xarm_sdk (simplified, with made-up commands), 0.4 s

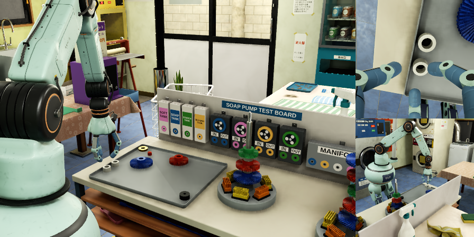R 410 243 812, 0 0 -100, -28 -96 0, 41, tips 0 -29 147, 25 14 146, -24 14 146. Base. Camera -434 -653 1359, 78 53 -33, 56 -83 -2
arm.set_servo_cartesian([409.6, 243.4, 811.9, 179.8, 0.1, -16.0])
arm.set_gripper_position(245)
arm.move_thumb(0.0, -29.0, 146.9)
arm.move_index(24.6, 14.2, 146.4)
arm.move_middle(-24.4, 14.1, 146.2)
base.move(0.0, 0.0, 0.0)

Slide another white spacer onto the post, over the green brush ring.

arm.set_servo_cartesian([409.7, 243.0, 792.0, 179.9, 0.2, -16.1])
arm.move_thumb(0.0, -28.6, 146.7)
arm.move_index(24.9, 14.4, 146.1)
arm.move_middle(-24.8, 14.2, 146.3)
base.move(-0.1, -0.1, 0.0)
